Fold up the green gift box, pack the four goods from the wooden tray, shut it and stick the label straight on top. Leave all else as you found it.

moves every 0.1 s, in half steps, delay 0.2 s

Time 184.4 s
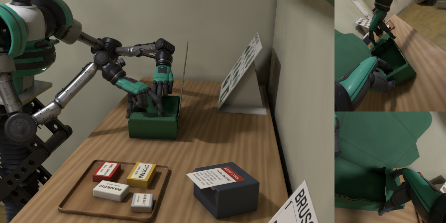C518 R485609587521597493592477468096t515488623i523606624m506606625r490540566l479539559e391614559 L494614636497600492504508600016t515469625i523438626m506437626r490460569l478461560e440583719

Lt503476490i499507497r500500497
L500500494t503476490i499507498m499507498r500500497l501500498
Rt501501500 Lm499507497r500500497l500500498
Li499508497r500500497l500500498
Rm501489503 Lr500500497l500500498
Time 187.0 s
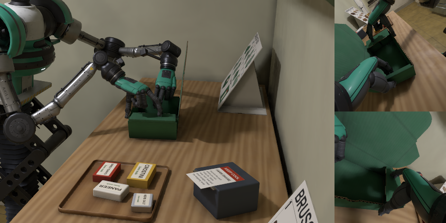C518 R484609587521597493592478468096t515487623i523606624m507607625r490540566l479539559e391614559 L494616635484599502503499600015t516471625i523441624m506441624r490457553l478459552e445581711

Lt500489498
Rm500488502
Rt500499500 Ll500500501
hold
Lt500489497
Rm499488502 Lr499501506
Rt500501500
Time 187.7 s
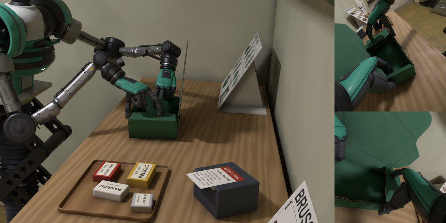C518 R484609587521597493592478468096t515487623i523606624m507607625r490540566l479539559e391614559 L495616635485599502503498600015t516471625i523441624m506441624r491458553l478459553e445581711

hold
Rt500502501 Lr500500506
hold
Rt501504501
Rt501503501
Rt501504501
hold
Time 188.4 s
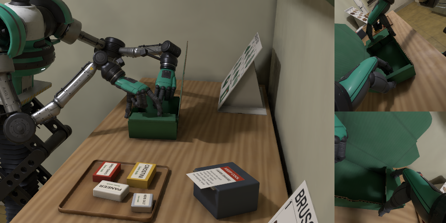C518 R484609587521597493592478469096t515486622i523606624m506607625r490540566l479539559e391614559 L495616635485599502503498600015t516471625i523441624m506441624r491458553l478459553e445581711

hold
Rt501503501m500488502
Rt501502501
hold
Rt501501500
hold
Rt500500499
hold
Rt500497499
Rt500499500
Rt500497500m500489502
